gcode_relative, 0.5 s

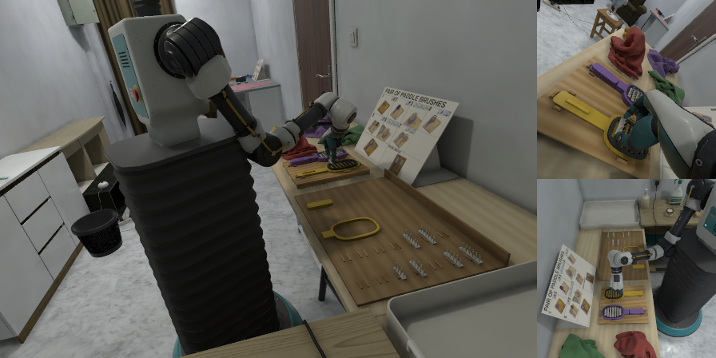R 511 -87 76, 0 0 -100, 43 90 0, 17, tips 15 25 124, 15 68 125, 6 45 63, -10 43 56, -22 42 51. Base. Camera -270 -858 525, 48 77 -42, 80 -58 -14

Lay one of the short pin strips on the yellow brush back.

G91 G1 X-0.2 Y-0.2 Z-8.6 A0.1 B0.1 C0.8 S1.7
